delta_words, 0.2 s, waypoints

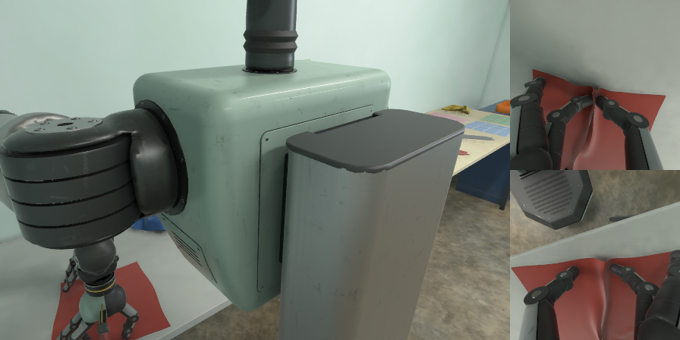R -317 665 551, -2 100 -2, -89 -3 -45, 45, tips 0 -33 144, 23 102 129, 0 30 147, -23 103 129. L -429 666 766, -5 100 -4, 82 6 57, 1, tips 0 10 143, 23 -79 145, 0 -9 146, -23 -88 140. Base. Camera 684, 1 41 91, 100 -2 0

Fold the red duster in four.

R right 3 down 4 away 2 tipaway 0 close 8t500504501i500500500m500495500r500499501 L down 3 tipaway 0 close 1t500479488i500500500m500535477r500499499 B500500500
